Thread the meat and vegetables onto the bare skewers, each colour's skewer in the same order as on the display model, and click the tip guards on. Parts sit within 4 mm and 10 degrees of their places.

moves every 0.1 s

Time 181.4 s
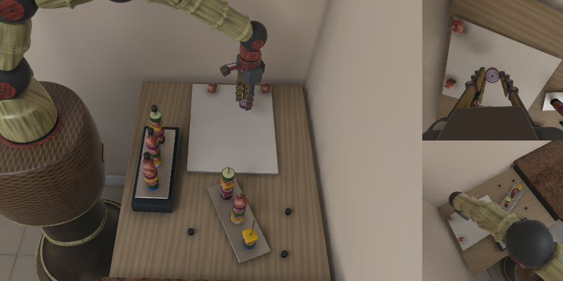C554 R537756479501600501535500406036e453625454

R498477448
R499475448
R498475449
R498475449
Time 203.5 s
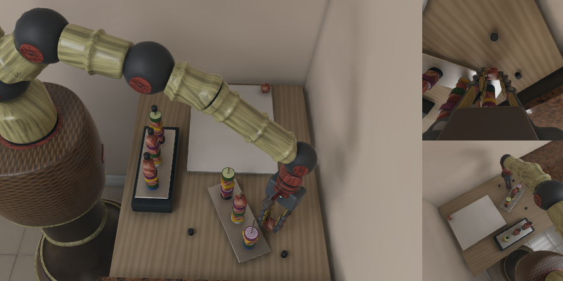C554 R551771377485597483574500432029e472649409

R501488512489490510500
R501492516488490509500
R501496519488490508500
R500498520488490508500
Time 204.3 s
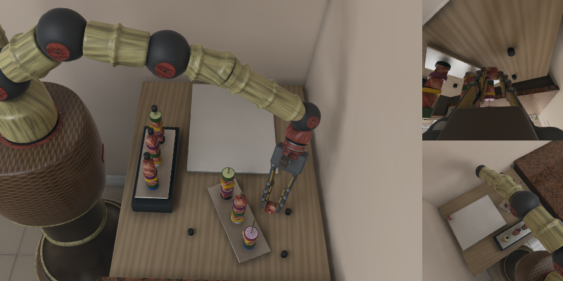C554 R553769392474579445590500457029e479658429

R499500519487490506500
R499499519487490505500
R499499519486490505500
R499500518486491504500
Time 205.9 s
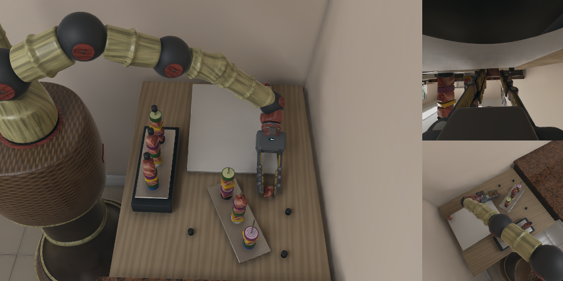C554 R553778408493537407600500492036e478684454

hold
hold
R499496499504500500500
R499494499508500499500
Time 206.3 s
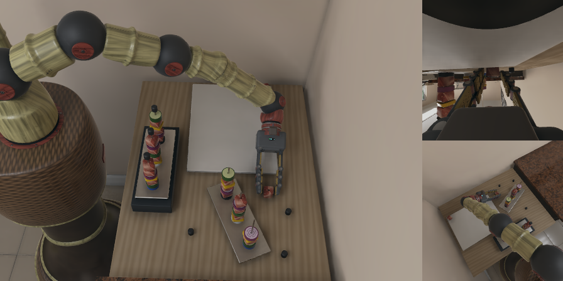C554 R553777409493540409600500492042e478682454

R499491499512500498500
R498493498515500499500
R499492498517500499500
R499492498518501499500
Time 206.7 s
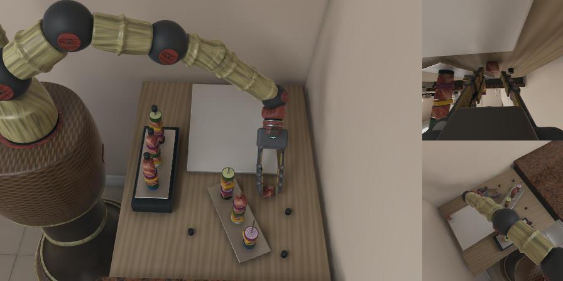C554 R553775408494559419600500492042e477668450

R499492498518501498500
R499493497518500498500
R499494498518500499500
R499493498518500499500
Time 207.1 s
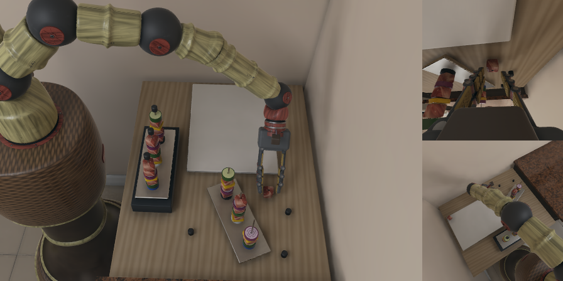C554 R553773408495577437600500492042e474654443

R499493498517500499500
R499493497517500499500
R498494498517500499500
R499494498518500499500
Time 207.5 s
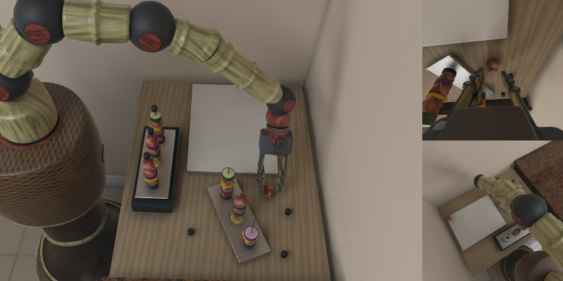C554 R552771407497590457600500492042e471644435

R499495498518500499500
R499495498518500498500
R499495499517500498500
R499495499517500499500
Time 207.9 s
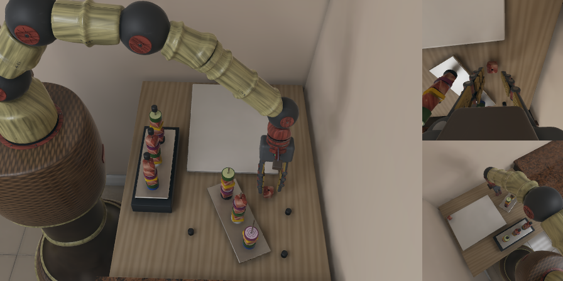C554 R553769407499598481600500492042e469638426

R499496499517500499500
R499497499517500499500
R498498499511500499500
hold
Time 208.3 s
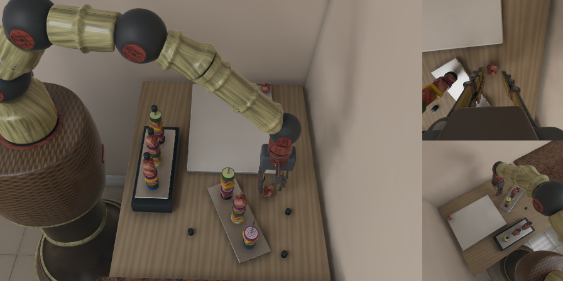C554 R553769406500600500600500492042e468636419

hold
R499498502
R499500501
R499508502500501500500
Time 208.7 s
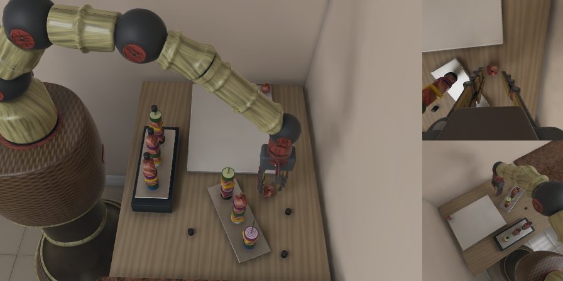C554 R553769406500600500600500492042e468636418

R498517503500503500500
R498521503
R499517501500501500484
R499509500
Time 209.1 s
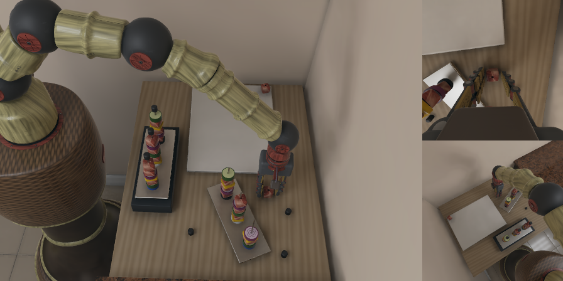C554 R553778407499600500599501489042e470642418

R499503500
hold
hold
hold
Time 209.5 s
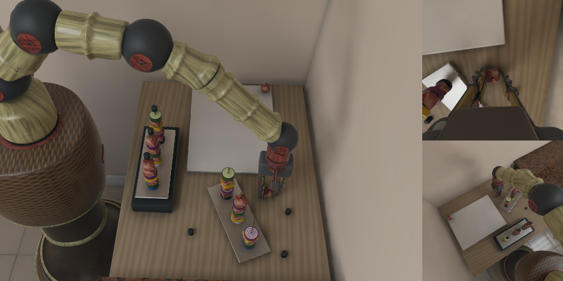C554 R553778407500600500599500489031e471642418

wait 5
R499499500
hold
hold
R498486499
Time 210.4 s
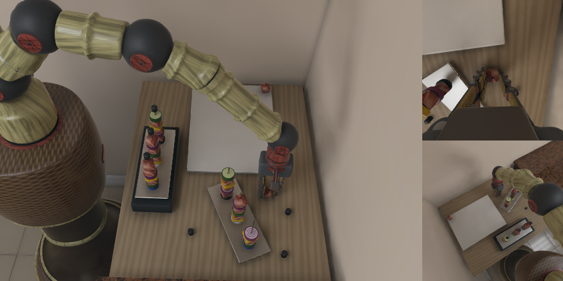C554 R553778407500600500599500489029e471643418

R497472497
R497459495500502499500
R495457494500504500500
R496458494500510500500
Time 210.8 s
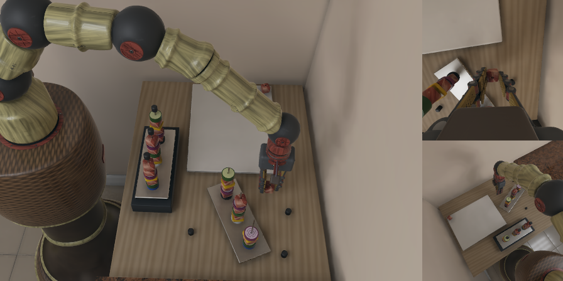C554 R552767405501600500599499487029e466633418

R496462494500516501500
R496464494500519501500
R497464494500520500500
R495464493500520500500
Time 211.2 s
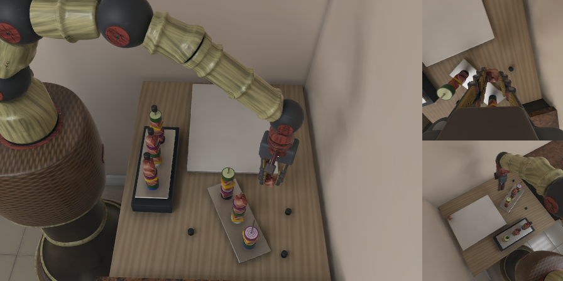C554 R551750402500600500592500462029e462624417

R494465490500520500500
R492467486500519501500
R492470482500519501500
R490475478500520500500
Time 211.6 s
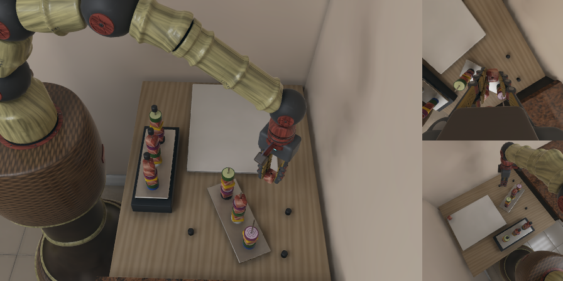C554 R548737396500600500578500437029e457616415

R488481474500520500500
R486487471501519500500
R486493469500519500500
R486497468500519501500
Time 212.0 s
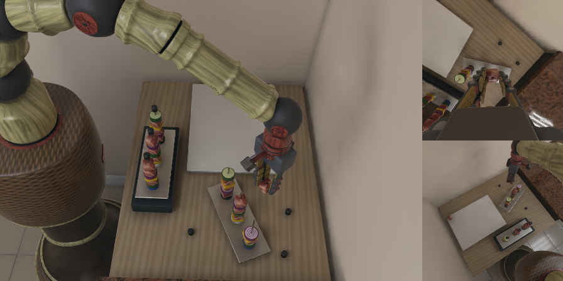C554 R543731384501600500557500418029e452613410

R485499468500519501500
R485500467500516500500
R485500468499511500500
R487501474499505500500
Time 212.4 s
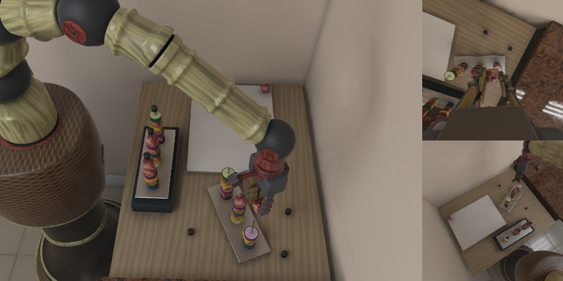C554 R538732370500600500537500407029e450612404

R490502481
R494502491
hold
hold
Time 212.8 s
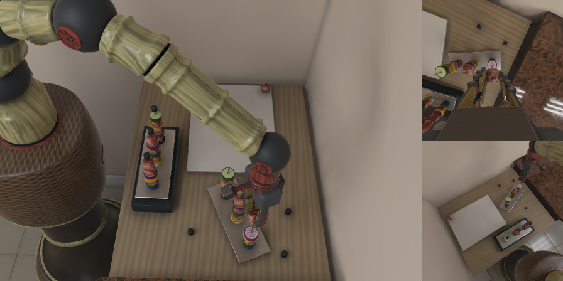C554 R535733365500600500536500407029e449613401

hold
hold
hold
hold
R499499501
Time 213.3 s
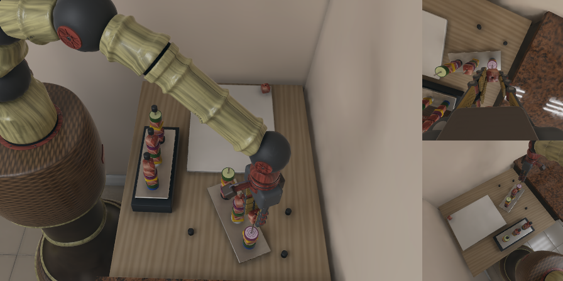C554 R535733365500600500536500407029e449613401

R499501502
R499503502
R498503501
R498503500
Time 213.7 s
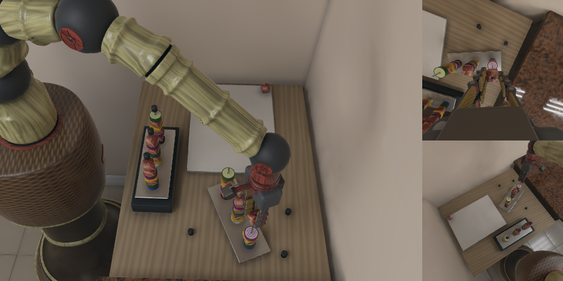C554 R535735365500600500536500407029e450614401

R498503501
R499504501
R499502501
R499500501
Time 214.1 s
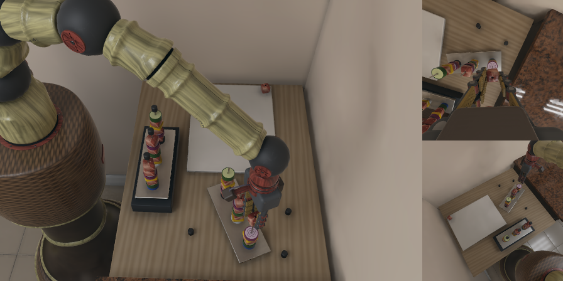C554 R535737365500600500536500407029e451615401

hold
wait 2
R498511501
R498524501
R498536501
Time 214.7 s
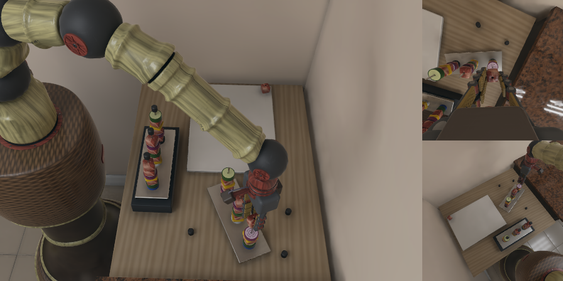C554 R535742365500600500536500407029e452617400

R500536500
R499531501
R498520501500500499511
R498509501
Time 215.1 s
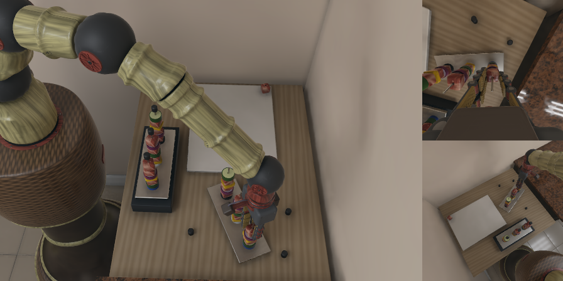C554 R535756365500600500536500407029e456624398

hold
hold
hold
hold
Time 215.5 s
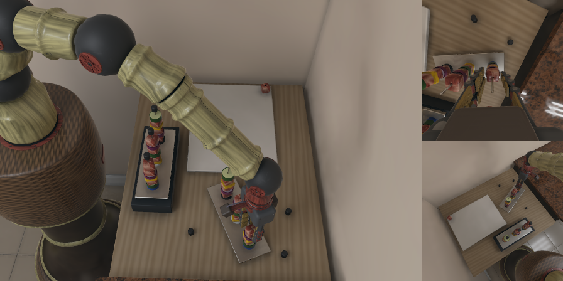C554 R535757365500600500536500407040e456625398

hold
hold
hold
R499485501
R499471501
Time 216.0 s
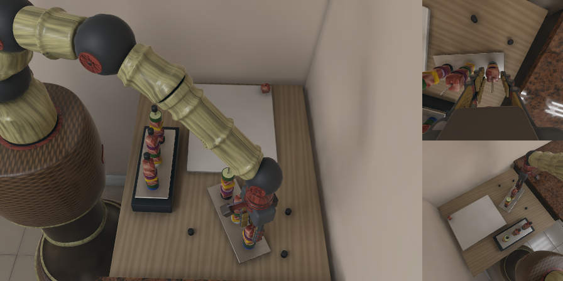C554 R535755365500600500536500407040e455624399

R499456501
R497450503
R500447510
R502453521
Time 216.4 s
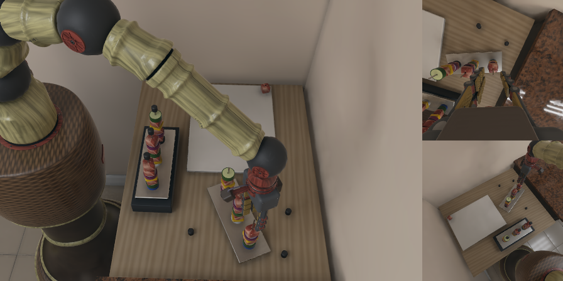C554 R535736366501600500536500407040e450613402

R504470536500501501500
R506487548
R508499555500501501500
R508503555500501500500
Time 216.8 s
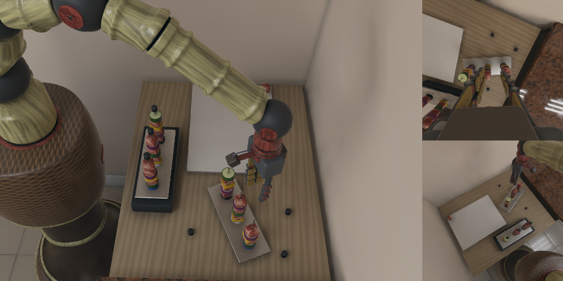C554 R538729384500600499535499406040e449608411

R507506554501502500500
R506508553
R506510553501501500500
R506512553
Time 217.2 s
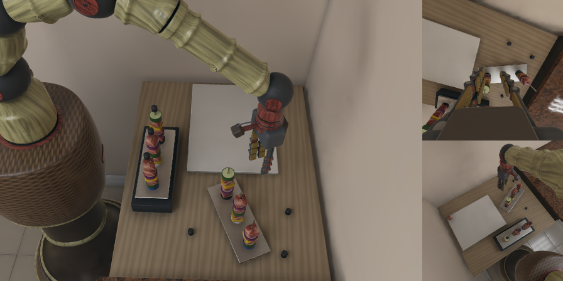C554 R542733407500600499533500405040e451609421

R507513553501501500500
R507513553
R507514552501501499500
R507514552500501499500
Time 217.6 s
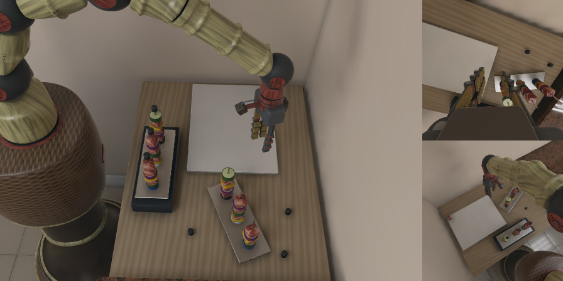C554 R545739429500600500531500405040e455613430

R506514552500502500500
R507513552
R507513551501501499500
R507513551501501499500
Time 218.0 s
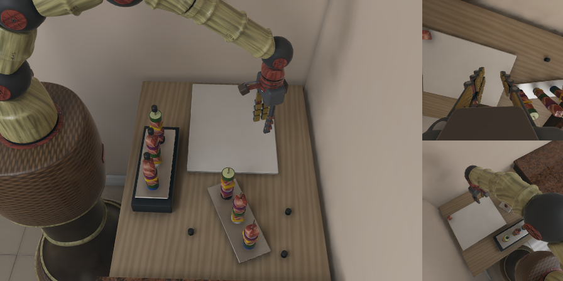C554 R548746451500600499529499404040e460619441

R507513551
R507514551501501500500
R507514550
R507513550501501499500
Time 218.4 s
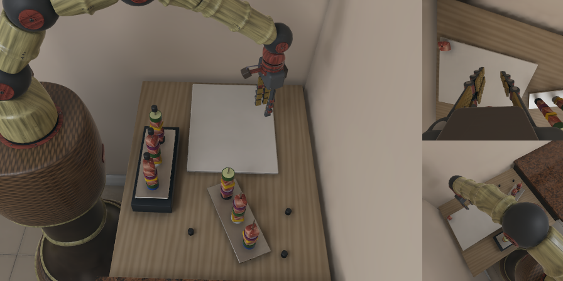C554 R552752473499600499528499404040e465626452

R507513550501501499500
R506513550
R507513549501501500500
R506513546
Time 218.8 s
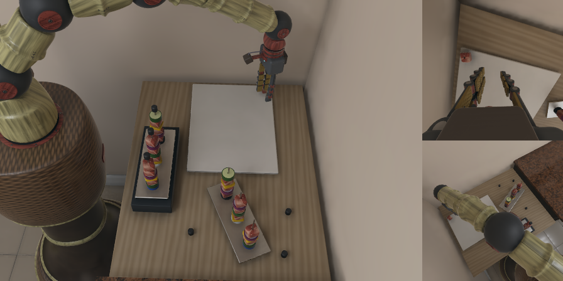C554 R555758494499600499527499404040e468636464

R506511541501501499500
R504509536
R503507529
R502508522
